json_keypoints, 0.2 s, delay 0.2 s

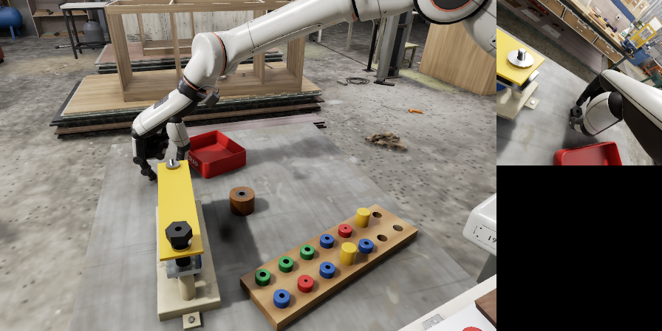R 615 -586 875, 1 0 -100, 90 -43 1, 18, tips 21 39 177, 22 95 178, 9 62 105, -14 57 94, -30 56 85. Base. Camera 815 68 1284, -48 -71 -52, -83 56 -1
{"arm": {"points": [614.6, -585.5, 995.0, 598.0, -577.7, 874.9, 632.5, -594.3, 875.2], "thumb": [21.2, 38.7, 176.6], "index": [21.5, 95.1, 178.2], "middle": [9.0, 61.5, 105.4], "ring": [-14.1, 57.1, 94.0], "little": [-30.4, 55.6, 84.9]}, "base": [0.0, 0.0, 0.000]}

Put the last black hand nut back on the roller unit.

{"arm": {"points": [614.6, -585.5, 995.2, 602.4, -579.7, 875.1, 628.2, -592.1, 875.3], "thumb": [21.4, 45.2, 176.5], "index": [21.6, 87.3, 178.2], "middle": [8.9, 61.6, 105.6], "ring": [-14.1, 57.1, 94.2], "little": [-30.1, 55.7, 85.0]}, "base": [0.0, 0.1, 0.000]}
